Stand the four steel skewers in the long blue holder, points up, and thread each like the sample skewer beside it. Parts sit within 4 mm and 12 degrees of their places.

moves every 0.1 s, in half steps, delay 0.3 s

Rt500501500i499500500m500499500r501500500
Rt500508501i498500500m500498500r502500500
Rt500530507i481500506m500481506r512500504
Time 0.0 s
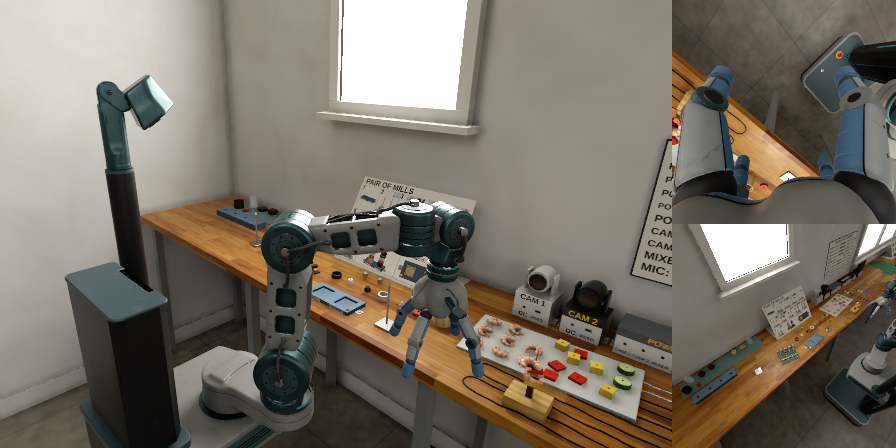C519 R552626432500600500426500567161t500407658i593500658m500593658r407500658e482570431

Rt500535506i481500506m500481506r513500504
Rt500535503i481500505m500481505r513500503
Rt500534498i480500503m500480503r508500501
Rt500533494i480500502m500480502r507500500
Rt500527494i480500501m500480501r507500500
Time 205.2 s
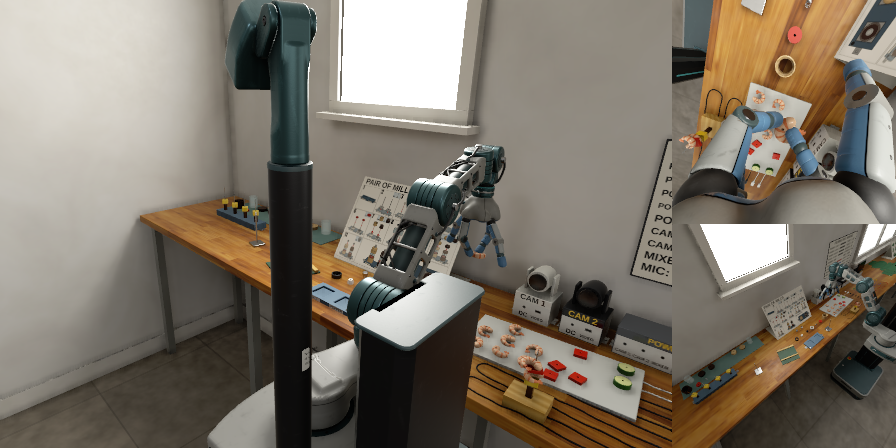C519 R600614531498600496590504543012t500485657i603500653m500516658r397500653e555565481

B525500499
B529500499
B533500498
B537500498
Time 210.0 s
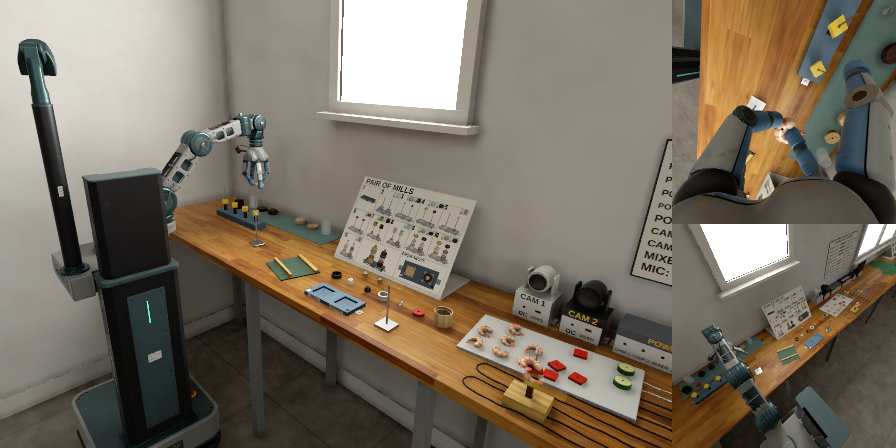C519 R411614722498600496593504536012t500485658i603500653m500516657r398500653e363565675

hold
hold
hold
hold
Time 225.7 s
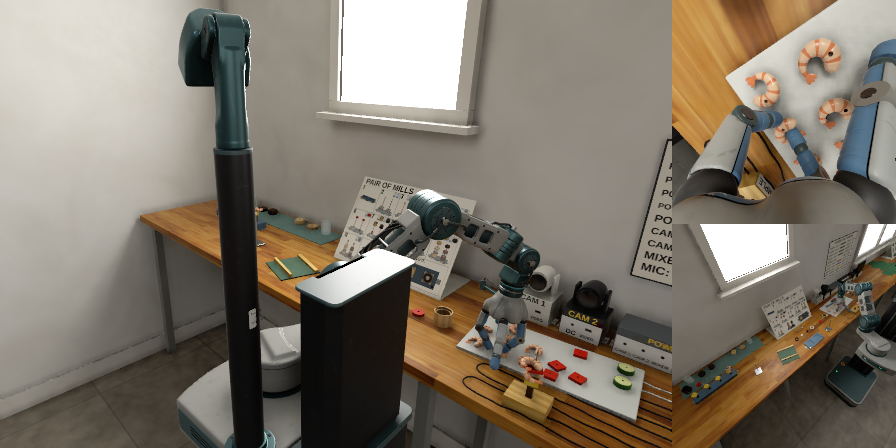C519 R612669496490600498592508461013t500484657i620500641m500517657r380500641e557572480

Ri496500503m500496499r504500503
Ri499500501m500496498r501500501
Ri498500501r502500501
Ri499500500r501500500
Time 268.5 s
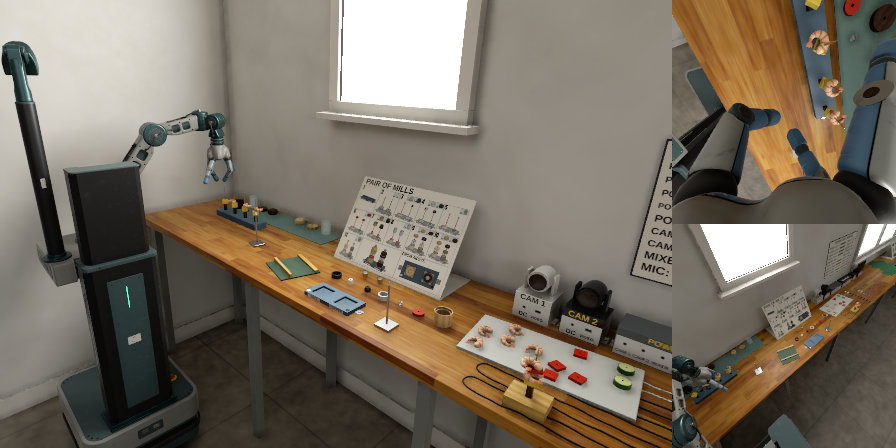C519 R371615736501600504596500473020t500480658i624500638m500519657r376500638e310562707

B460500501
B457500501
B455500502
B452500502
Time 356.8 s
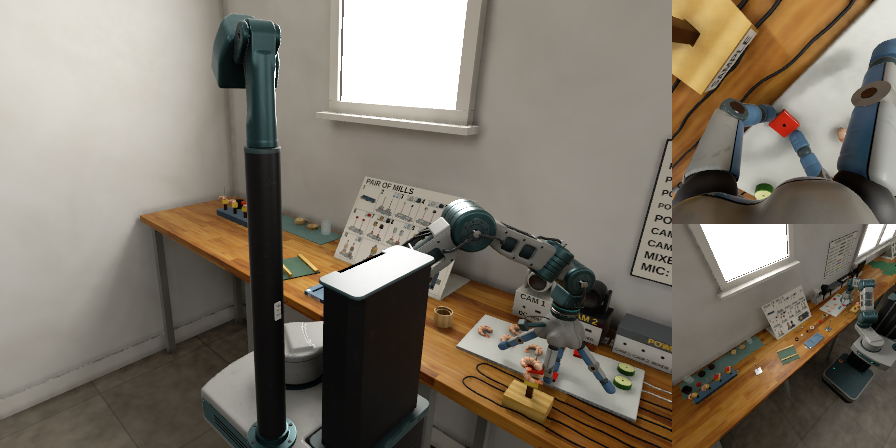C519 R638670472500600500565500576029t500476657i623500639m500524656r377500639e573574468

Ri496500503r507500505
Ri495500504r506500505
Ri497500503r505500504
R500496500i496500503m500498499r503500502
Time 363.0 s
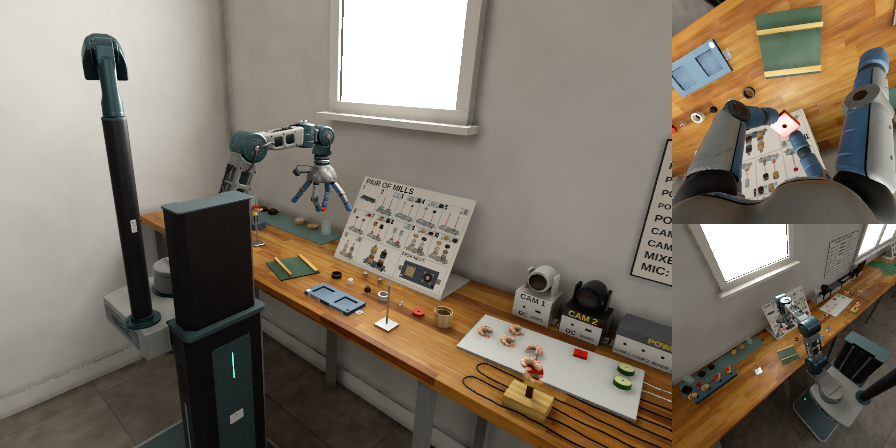C519 R483615640501600500540500592028t500477657i616500645m500524657r389500648e426553596

B574500502
B573500501
B572500501
B571500501
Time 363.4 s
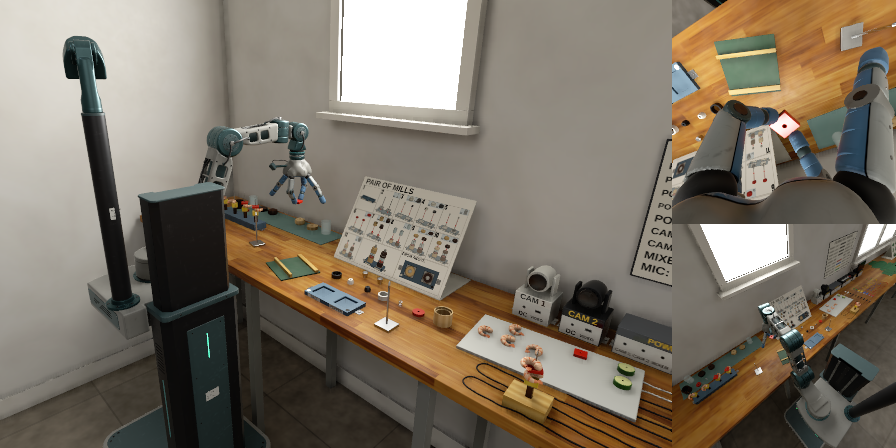C519 R459615663501600500540500592028t500477657i616500645m500524657r389500648e402553619

B570500501
B568500501
Rt500501500m500496498 B565500501
B563500501
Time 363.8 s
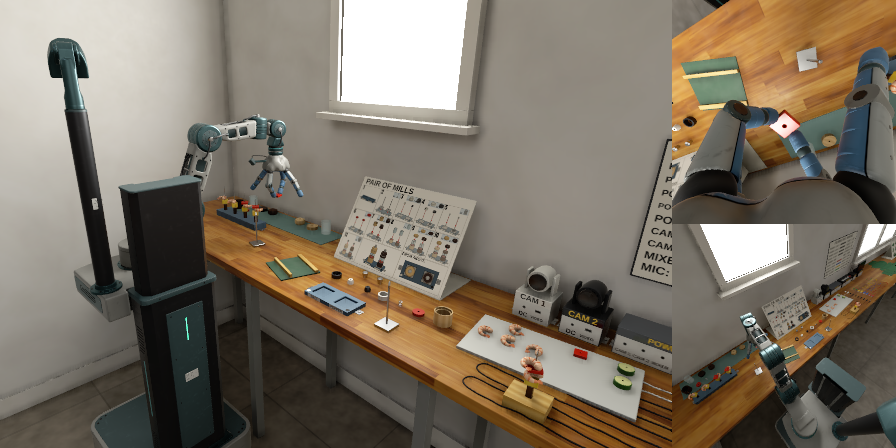C519 R433615687501600500540500592028t500477657i616500645m500524657r389500648e379553640

B560500501
B558501501
B555501501
B552500500
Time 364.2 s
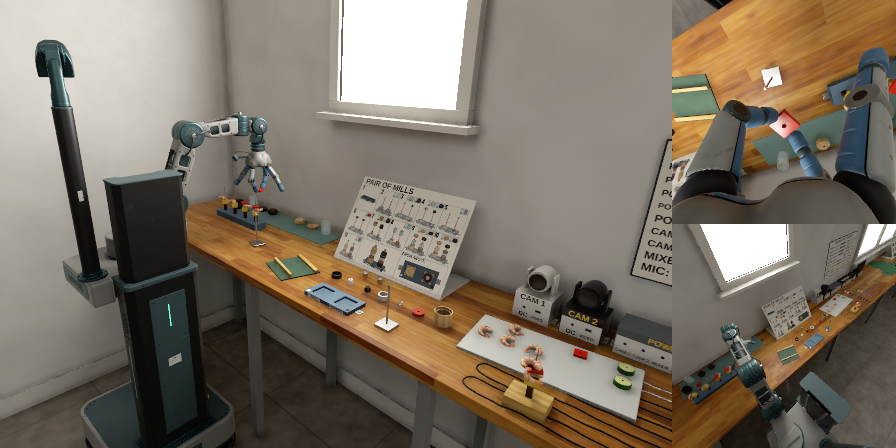C519 R415615703501600500539500592028t500476657i616500645m500523656r389500648e359553659

B549500498
B545500500
B542500501
B538500501
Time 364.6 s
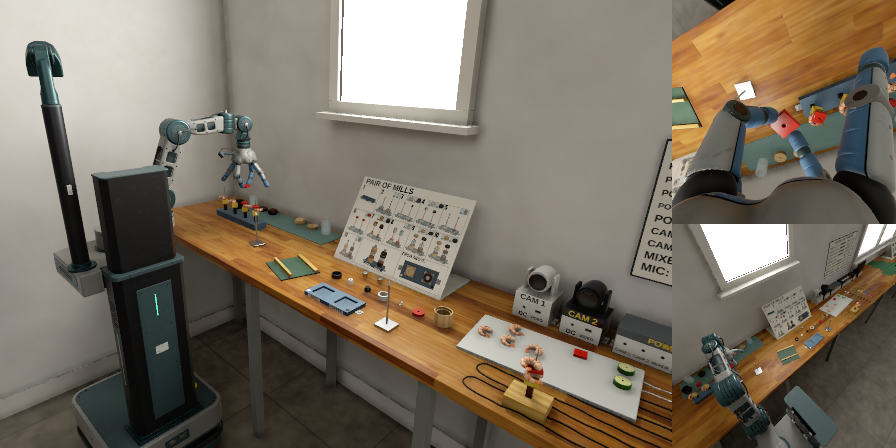C519 R398615719501600500539500592028t500476657i616500645m500523656r389500648e342553675

B534500500
B531500500
B527500500
Rt500503499m500498499 B522500500
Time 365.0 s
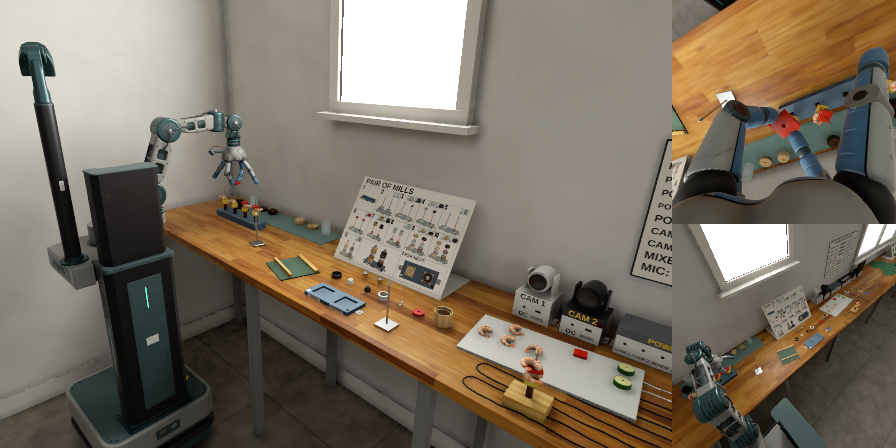C519 R384615732501600500539500592028t500476657i616500645m500523656r389500648e329553686

B518500500
B514500500
B510500501
B506500501
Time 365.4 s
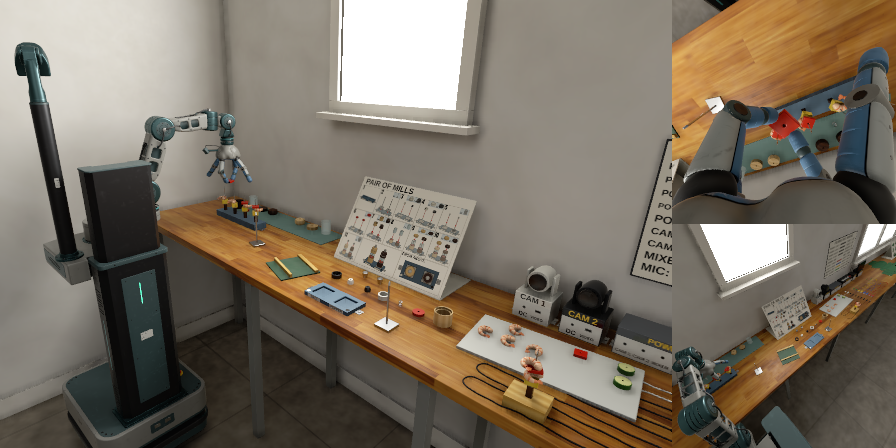C519 R378615738501600500539500592028t500477657i616500645m500523656r389500648e321553693

hold
hold
hold
R502508521500496500500
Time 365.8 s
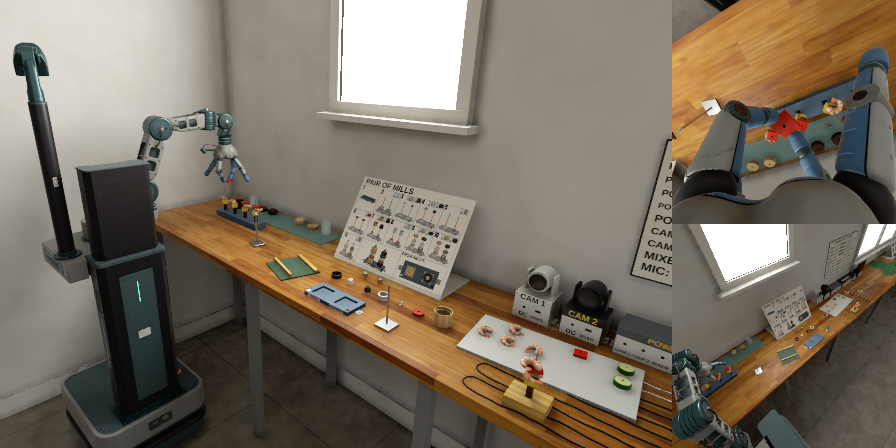C519 R376615740501600500539500592028t500477657i616500645m500524656r389500648e319553695

R503518545502490501500
R504530573502484501500
R506538588500478500500
R505540592500476500500
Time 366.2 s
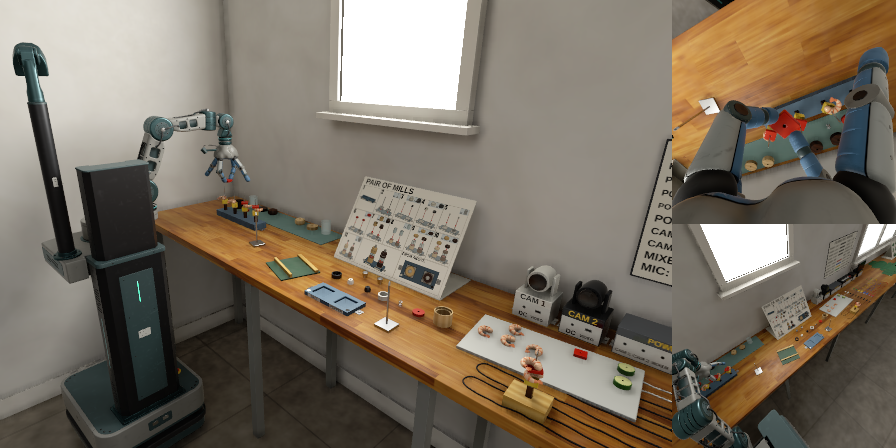C519 R376616744500600500536500593028t500477657i616500645m500524656r389500648e321555698

R505536585500478500500
R506528567503484499500
R504522554503488499500
R503514537501490498500
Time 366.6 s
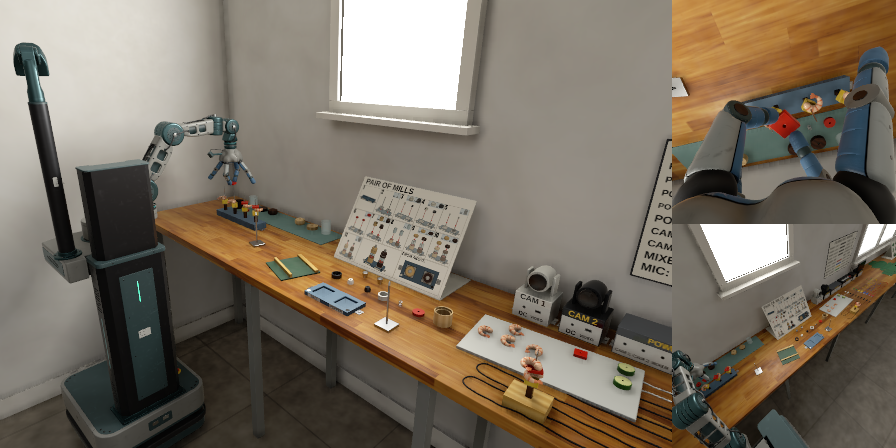C519 R377624762499600499521501598028t500477657i616500645m500524656r389500648e327563711

R501510523
R501504511
hold
R500500500502498501500
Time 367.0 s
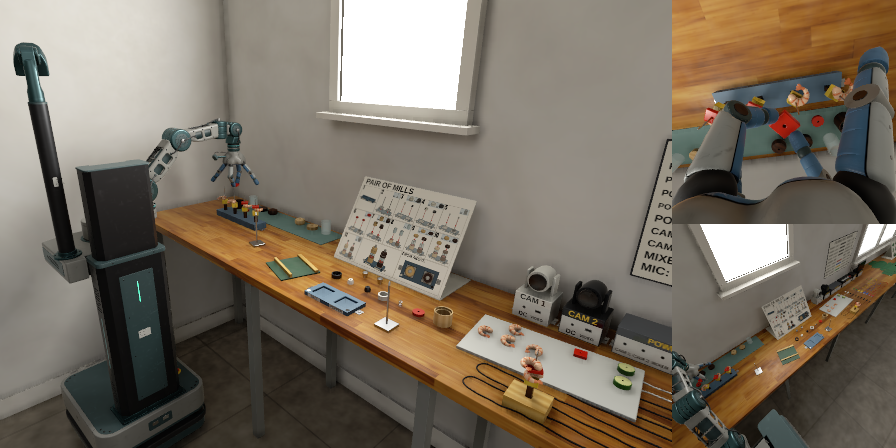C519 R378628771500600500514500599028t500477657i616500645m500524656r389500648e329569717

hold
R501500498500500500500
R500498500
hold
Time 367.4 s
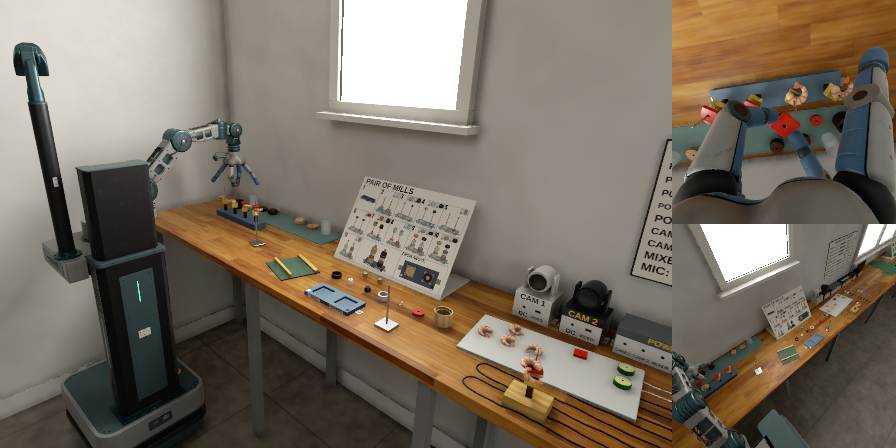C519 R378628771500600500513500599028t500477657i616500645m500524656r389500648e330569718

hold
hold
R491510510
R481520519
R479526521
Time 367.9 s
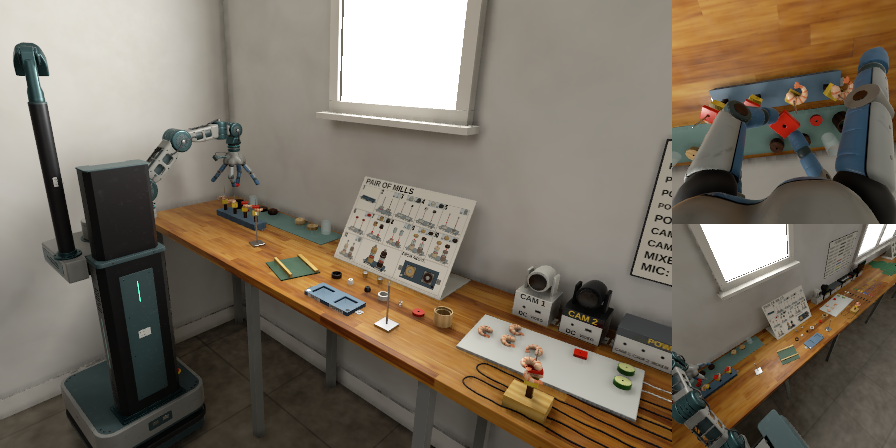C519 R378628771500600500513500599028t500477657i616500645m500524656r389500648e330569718

R486524512
R494522505
R497522501
R500532500
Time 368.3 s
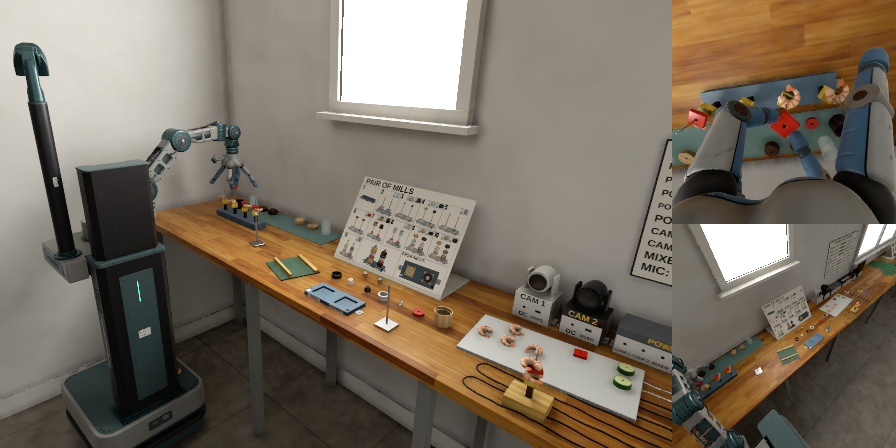C519 R375632774500600500513500599028t500477657i616500645m500524656r389500648e328569719

R501546498
R501550498
R500544500
R500532500
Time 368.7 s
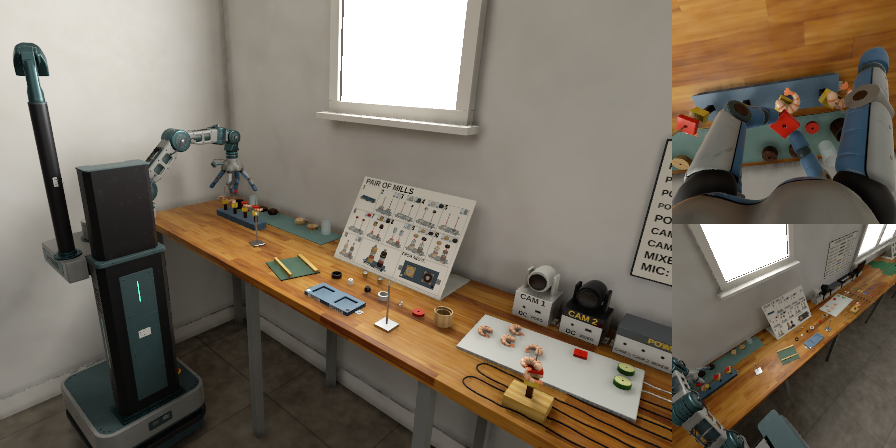C519 R374641774500600500513500599028t500477657i616500645m500524656r389500648e328569720

R500522500
hold
hold
hold
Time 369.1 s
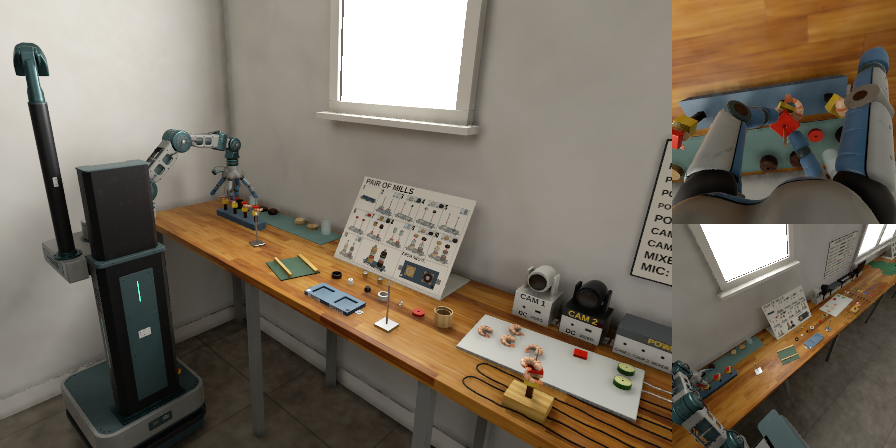C519 R375647774500600500513500599028t500477657i616500645m500524656r389500648e328570720

hold
Rt500501500m500499500
Rt500500501m500499500
Rt500498500m500502500
R500502500t500496500m500504500
Rt500496500m500504500
Rt500496500i501500499r498500499
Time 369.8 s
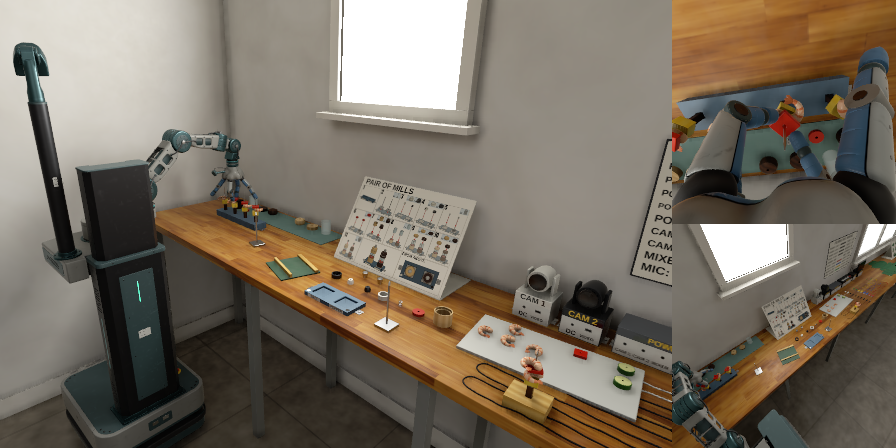C519 R374647774500600500513500599029t500477658i616500645m500524657r389500648e328570720

Rt500497500i504500496m500502500r493500495
Rt500497500i506500495m500502501r490500493
R500488500i506500495r491500493
R500470500m500502501r493500494
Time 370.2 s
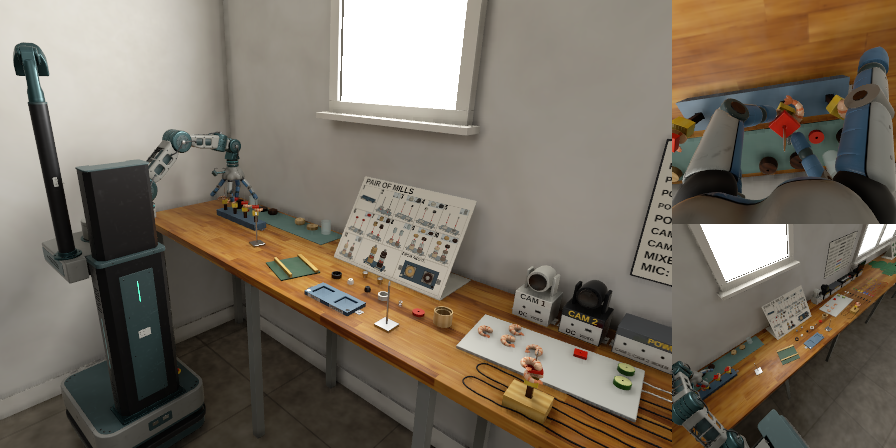C519 R374647774500600500513500599037t500472657i617500645m500528657r388500647e328570720

R499446496i502500498
R500424487500502500500
R499414468500506500500i501500499
R500420446500510500500r499500499e492466453
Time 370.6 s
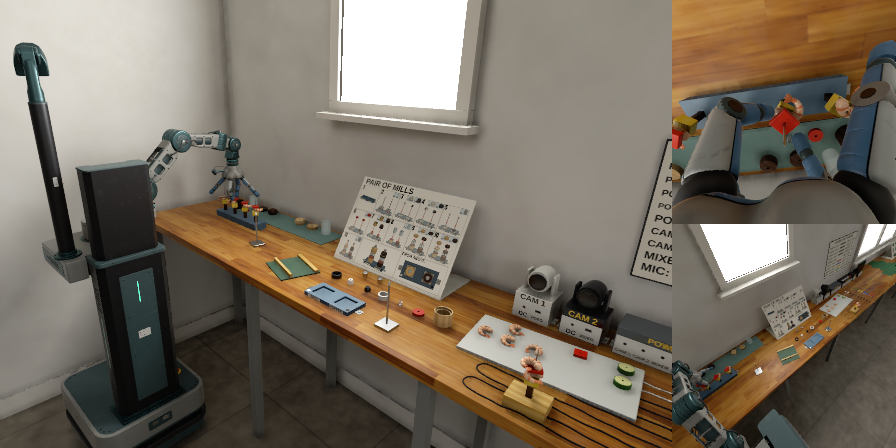C519 R375641774500600500513500599042t500470657i623500639m500530658r377500639e328569719

R500434427499512502500
R502448415499514502500
R499458416499514502500
R497464422500514500500
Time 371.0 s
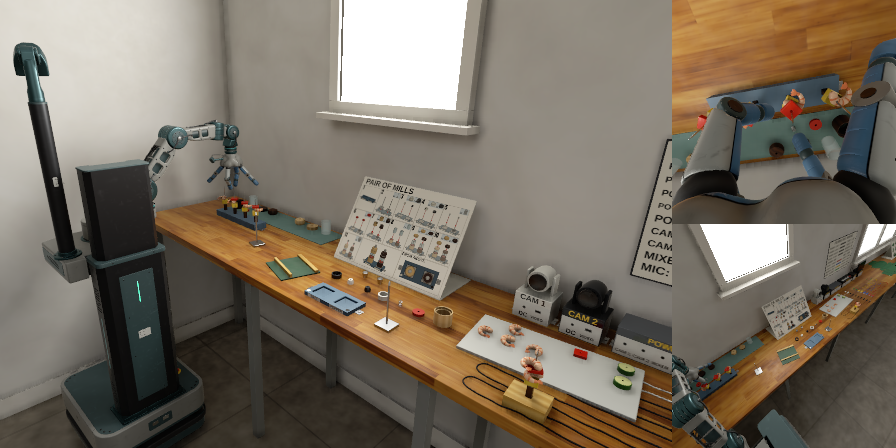C519 R375627766501600500518499598042t500470657i624500638m500530658r376500639e326562711

R500470433497512501500
R501478450497508501500
R501484465497506501500
R500490475500504500500
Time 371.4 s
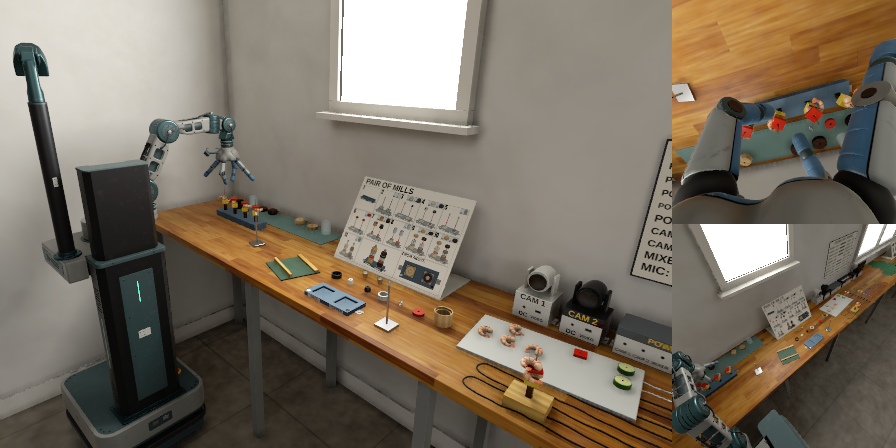C519 R374617748500600501529499596042t500470657i624500638m500530658r376500638e321555699

R500492485500504500500
hold
R500500500
hold
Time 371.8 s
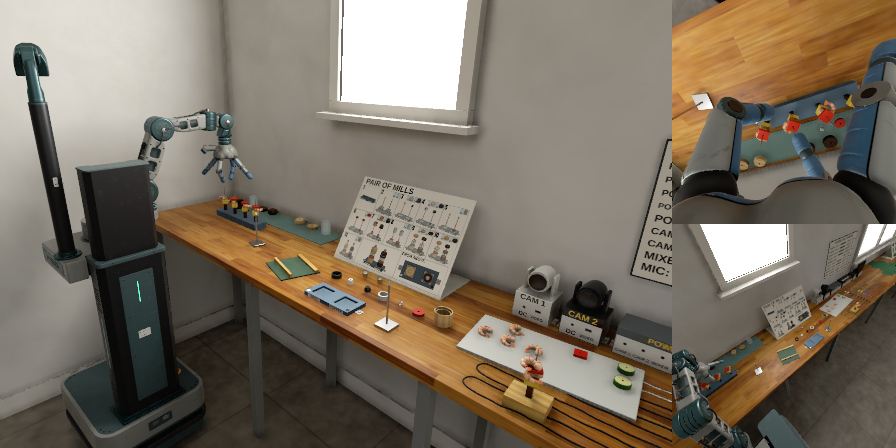C519 R375615742500600500532499595042t500470657i624500638m500530658r376500638e320554695

hold
hold
B499500500
B495500500
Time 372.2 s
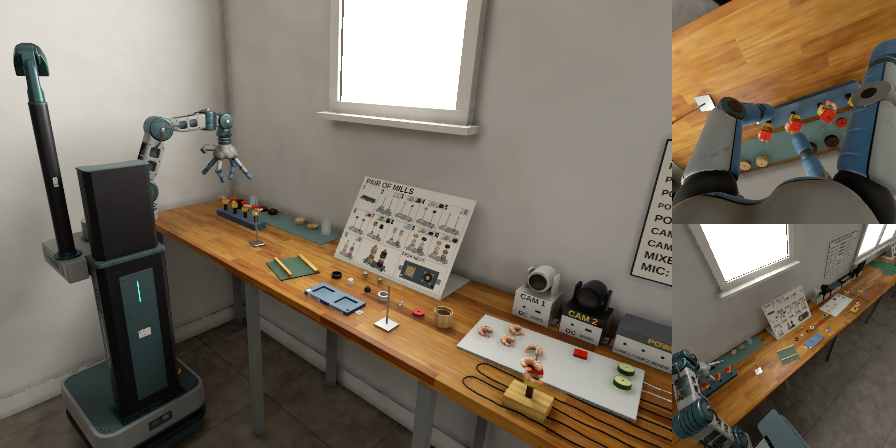C519 R375615742500600500533500595042t500470657i624500638m500530658r376500638e320554695

B491500500
B488500500
B484500499
B480500499
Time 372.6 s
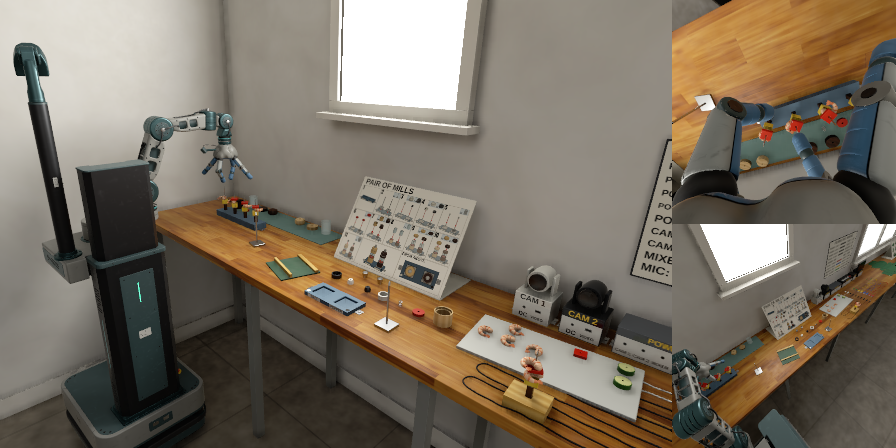C519 R377615740500600500533500595042t500470657i624500638m500530658r376500638e321554694

B477500499
B474500499
B470500500
B467500500
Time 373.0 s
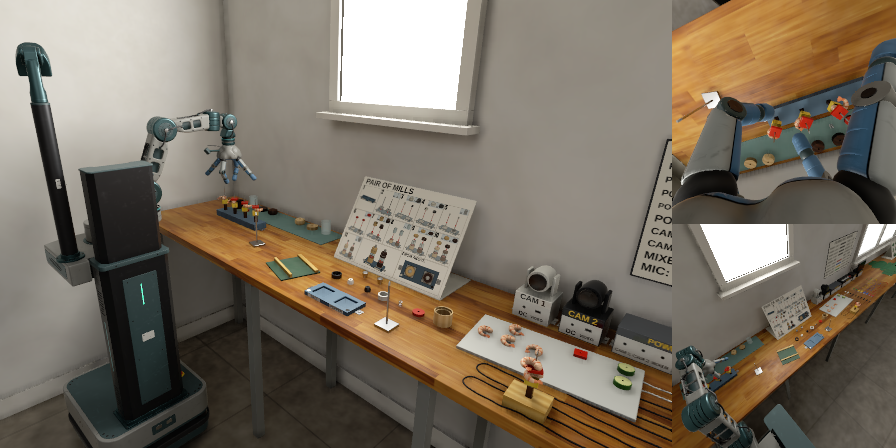C519 R383615734500600500533500594042t500470657i624500638m500530658r376500638e327554689

B464500499
B460500499
B457500499
B454500499
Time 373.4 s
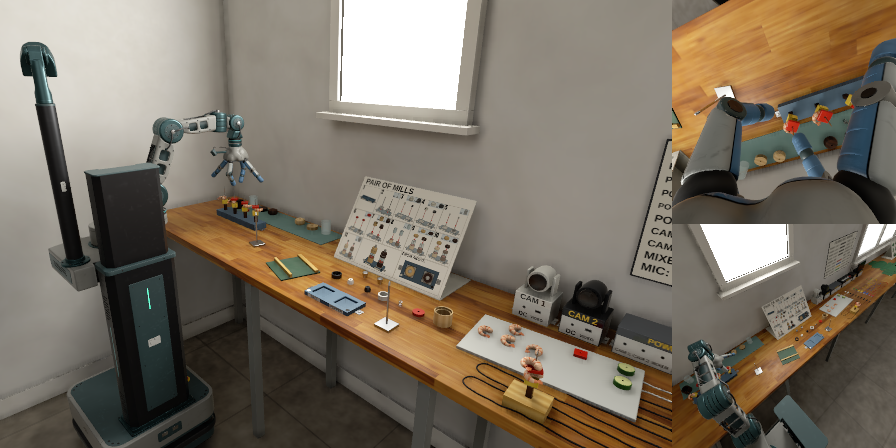C519 R394615724500600500533500594042t500470657i624500638m500530658r376500638e338554679

B451500499
B449500499
B446500499
B444500498
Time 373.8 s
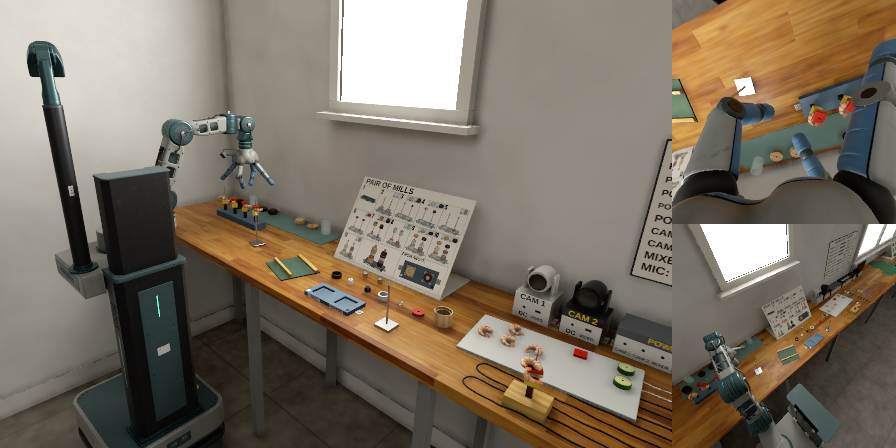C519 R410615710500600500533500594042t500470657i624500638m500530658r376500638e352554665

B441500498
B439500498
B437500499
B435500499
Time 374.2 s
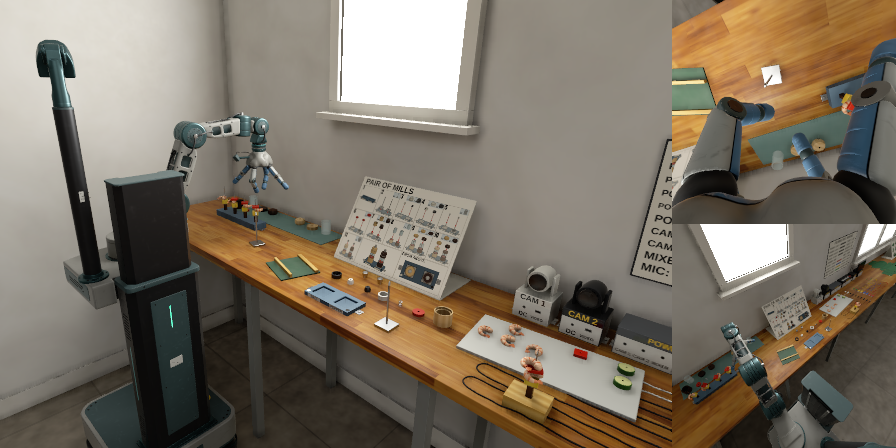C519 R429615693500600500534500594042t500470657i624500638m500530658r376500638e371554649

B433500499
B431500498
B429500498
B428500498
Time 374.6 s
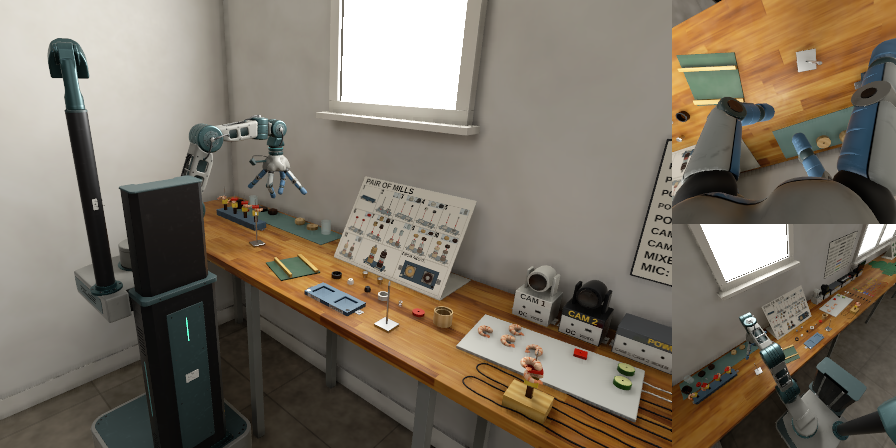C519 R447615675500600500534500594042t500470657i624500638m500530658r376500638e391554629

B427500499
B426500498
B426500498
B425500498
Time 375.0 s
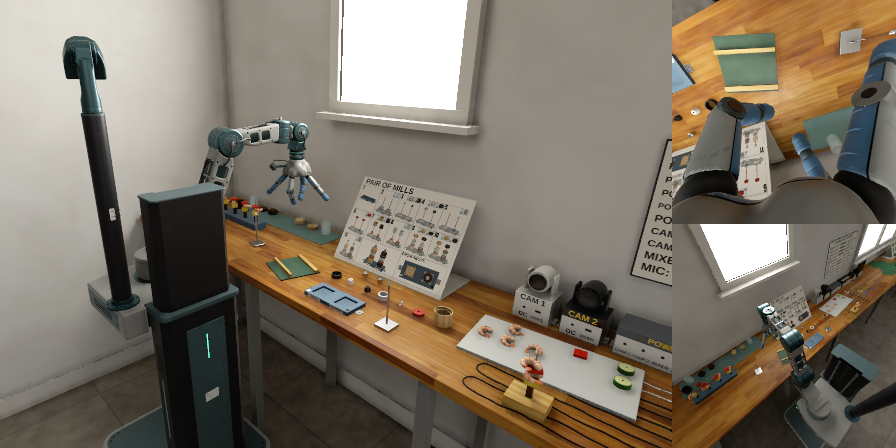C519 R470615653500600500534500594042t500470657i624500638m500530658r376500638e415554608

B424500499
B424500498
B424500498
B424500498
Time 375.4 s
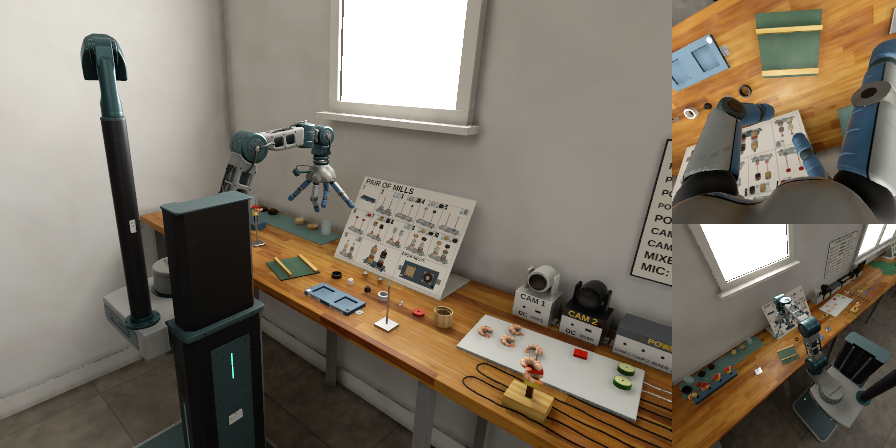C519 R495615630500600500535500594042t500470657i624500638m500530658r376500638e439554585

B424500499
B424500498
B424500498
B425500498
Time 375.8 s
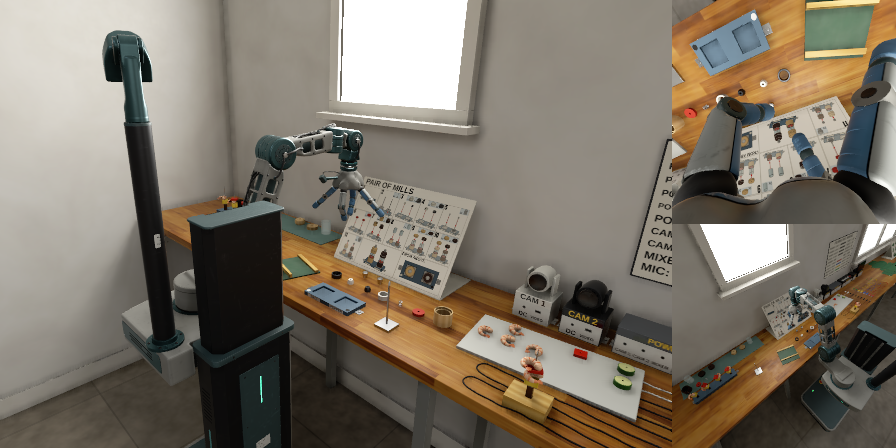C519 R519615607500600500535500594042t500470657i624500638m500530658r376500638e463554562

B427500498
B428500498
B429500499
B430500499
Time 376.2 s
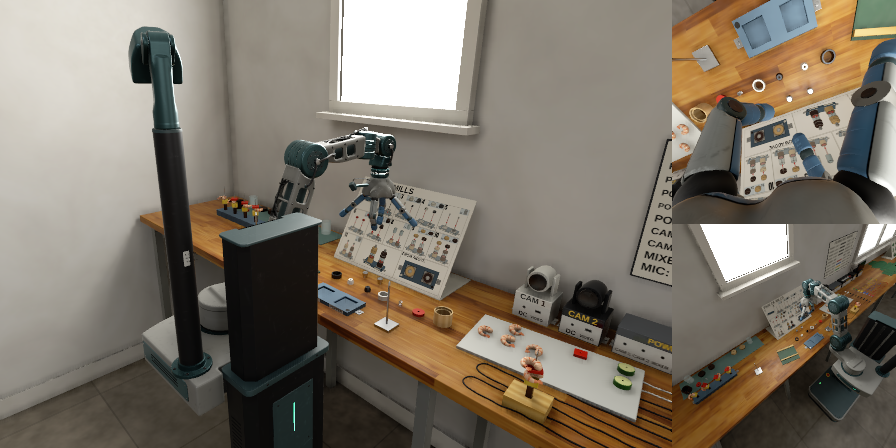C519 R546615581500600500536500593042t500470657i624500638m500530658r376500638e487554539

B431500499
B433500498
B435500498
B437500498
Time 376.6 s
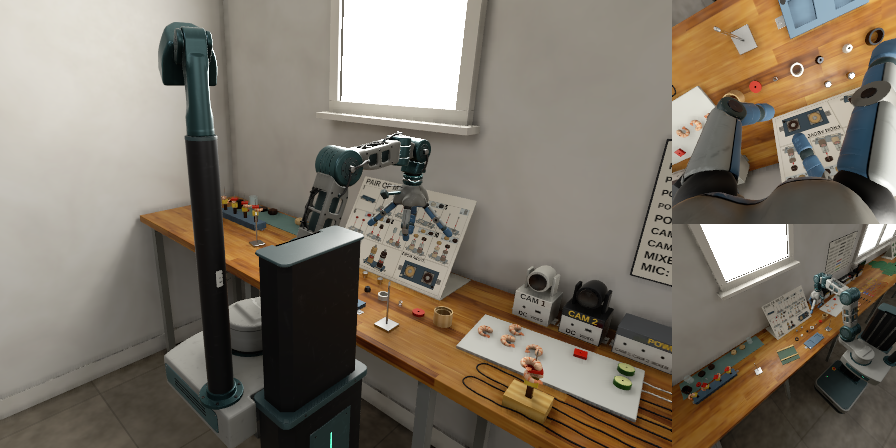C519 R566615562500600500536500593042t500470657i624500638m500530658r376500638e509554517

B440500499
B442500499
B444500499
B446500499
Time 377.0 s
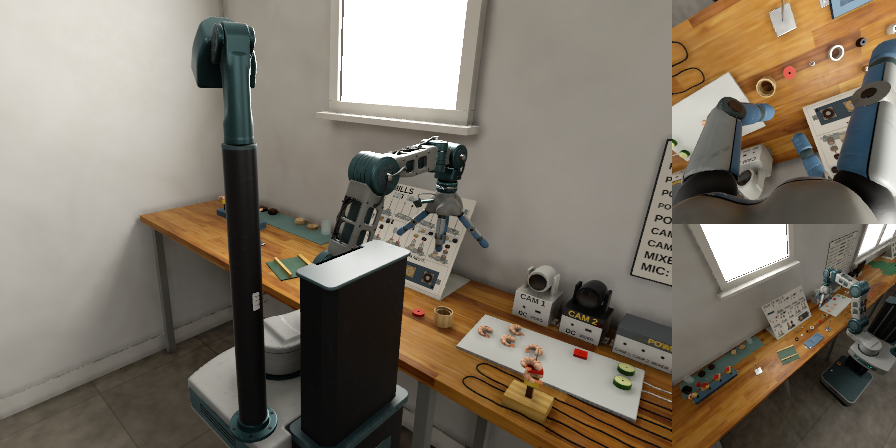C519 R586615542500600500536500593042t500470657i624500638m500530658r376500638e529554498

B449500499
B452500499
B455500499
B458500499
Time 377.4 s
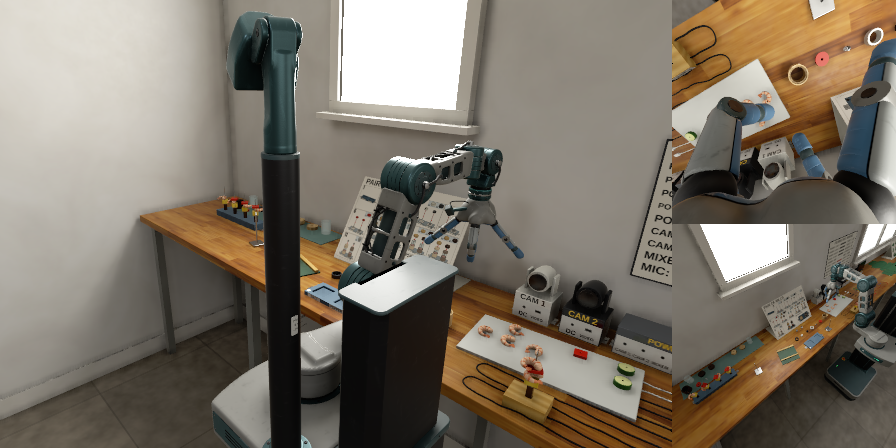C519 R605615523500600500537500593042t500470657i624500638m500530658r376500638e546554481

B461500499
B464500499
B468500499
B471500499
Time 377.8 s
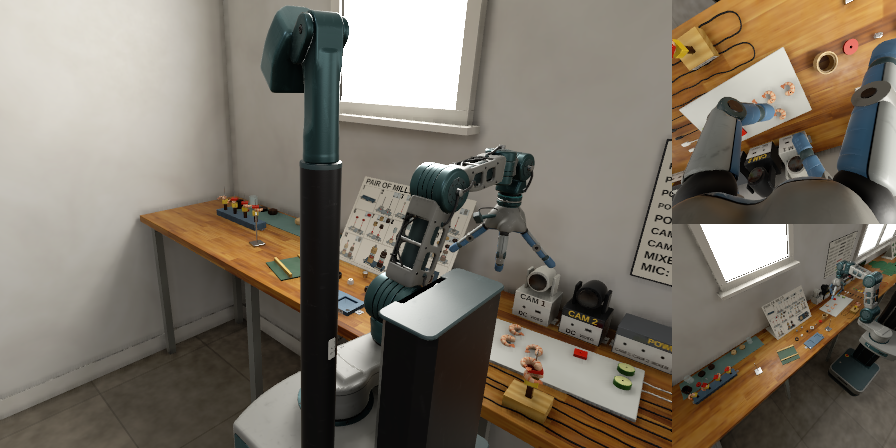C519 R616615512500600500537500593042t500470657i624500638m500530658r376500638e559554468

B474500500
B478500500
B481500500
B485500500
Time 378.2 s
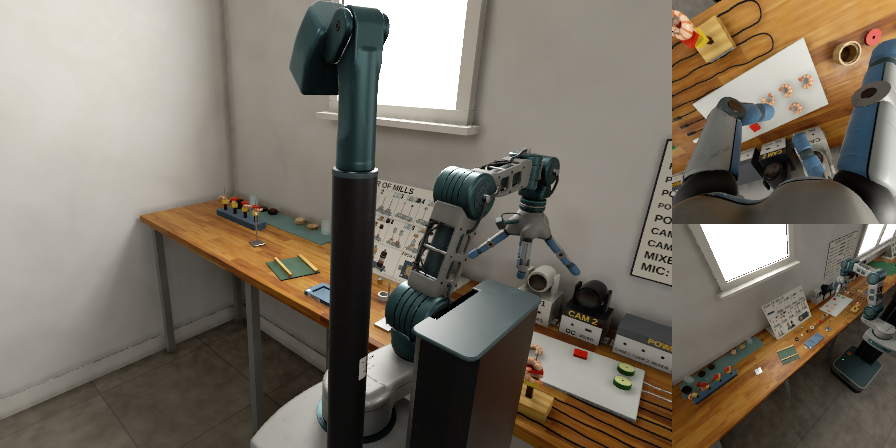C519 R627615501500600500537500593042t500470657i624500638m500530658r376500638e568554458

B488500500
B492500500
B496500500
hold
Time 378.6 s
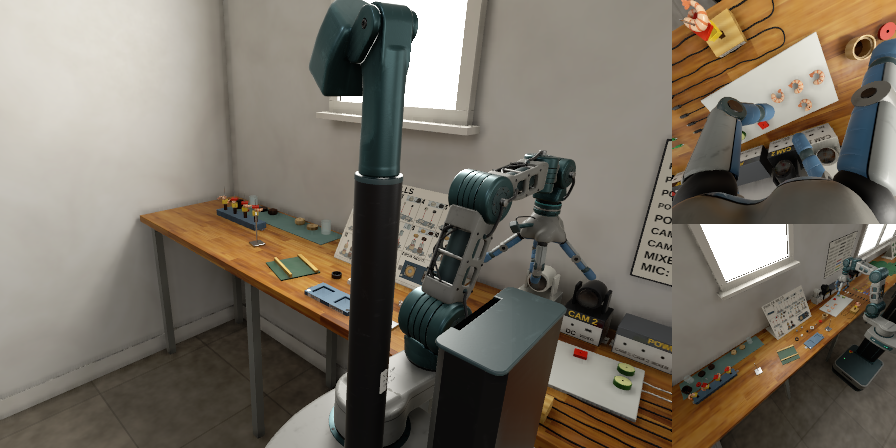C519 R631615497500600500537500593042t500470657i624500638m500530658r376500638e573554453

hold
hold
hold
R515518498500502500500
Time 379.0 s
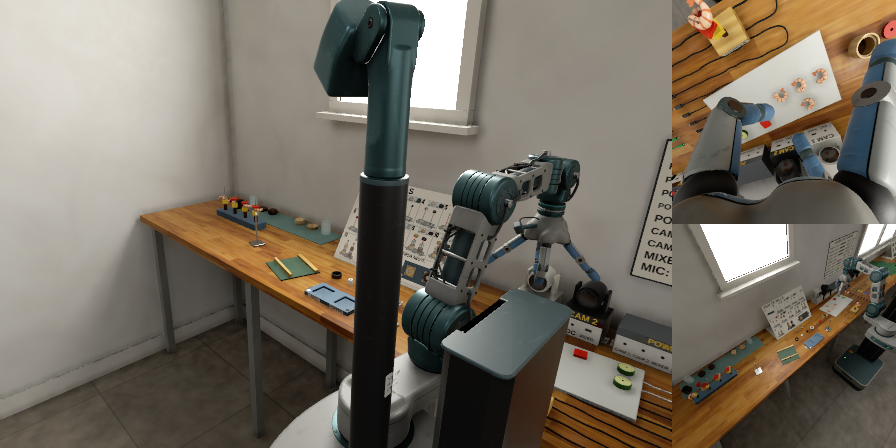C519 R631615497500600500537500593042t500470657i624500638m500530658r376500638e574554453

R532538498500504500500
R553562498500508500500
R564576497500510500500
R571586495500512500500
R575588494501512498500
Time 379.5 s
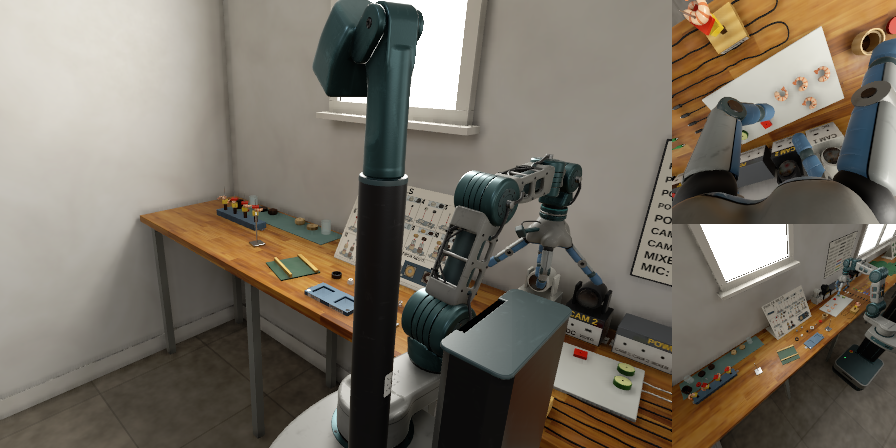C519 R637622496500600500540500592042t500470657i624500638m500530658r376500638e579556454

R575590494501510498500
R575588496501510498500
R570582497501510498500
R561572498501510498500
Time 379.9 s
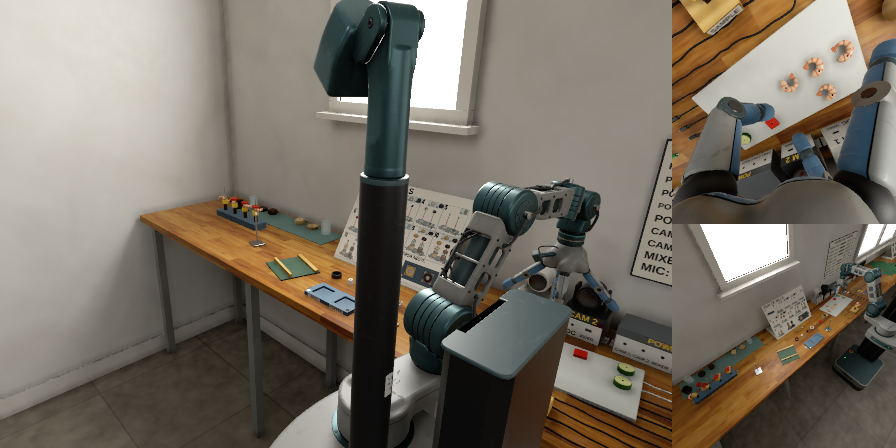C519 R650638496499600500546501589042t500470657i624500638m500530658r376500638e592564458

R549558499501508498500
R539546497501506498500
R528530498
R517520499501502498500
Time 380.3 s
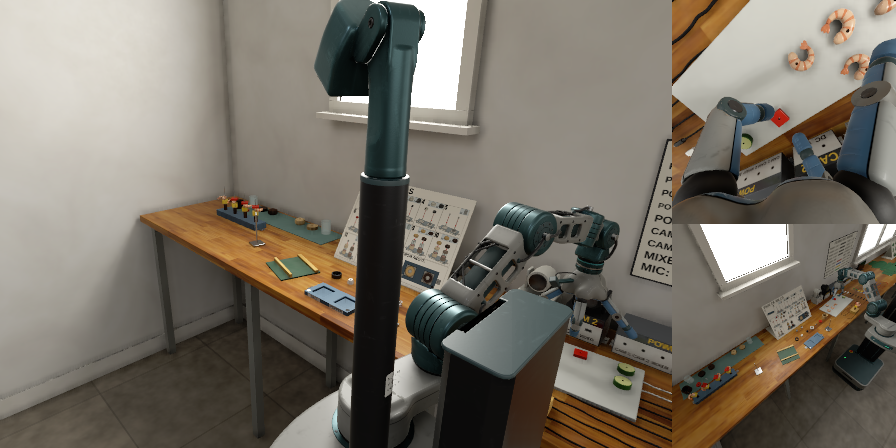C519 R664654495499600499552501585042t500470657i624500638m500530658r376500638e603577461

R508508500
hold
hold
R500500500
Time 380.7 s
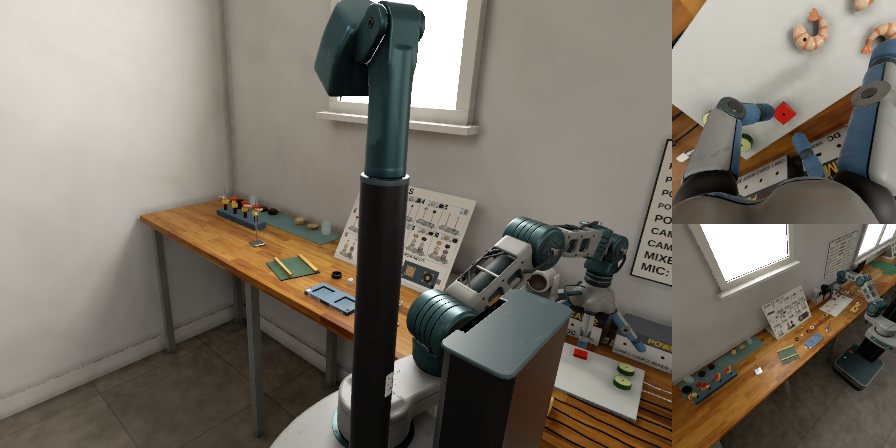C519 R669660494500600499554501584042t500470657i624500638m500530658r376500638e607582462

hold
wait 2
R500516500
R500534500
R500542500502500501500
